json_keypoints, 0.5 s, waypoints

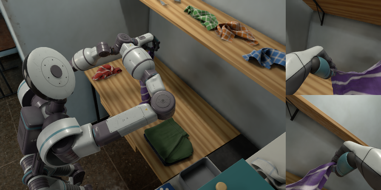R 764 124 1368, 56 -4 -83, 82 -6 56, 0, tips 21 51 152, 29 68 154, 6 67 154. L 764 330 1178, 54 -58 -61, -82 -53 -23, 0, tips 19 -53 153, 30 -66 156, 7 -63 155. Base. Camera 16 -878 2212, 40 58 -71, 84 -54 2
{"right": {"points": [696.6, 128.0, 1466.8, 755.9, 124.4, 1362.0, 772.3, 123.1, 1373.3], "thumb": [20.6, 50.7, 151.8], "index": [29.2, 67.6, 154.1], "middle": [6.0, 67.2, 153.6]}, "left": {"points": [699.2, 400.2, 1250.5, 756.2, 325.1, 1175.5, 772.6, 335.7, 1180.0], "thumb": [19.2, -53.1, 153.2], "index": [29.6, -66.0, 155.9], "middle": [6.5, -62.9, 155.3]}, "base": [0.0, 0.0, 0.000]}

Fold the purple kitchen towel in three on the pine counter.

{"right": {"points": [697.2, 106.2, 1460.2, 755.3, 106.5, 1354.8, 772.0, 106.4, 1365.8], "thumb": [25.2, 77.3, 140.0], "index": [28.9, 49.5, 146.1], "middle": [6.5, 59.6, 150.1]}, "left": {"points": [711.1, 411.4, 1308.7, 754.5, 349.3, 1215.1, 772.4, 355.3, 1221.6], "thumb": [25.7, -84.3, 138.9], "index": [28.3, -40.7, 145.0], "middle": [7.0, -51.4, 149.2]}, "base": [-0.1, -0.1, 0.000]}
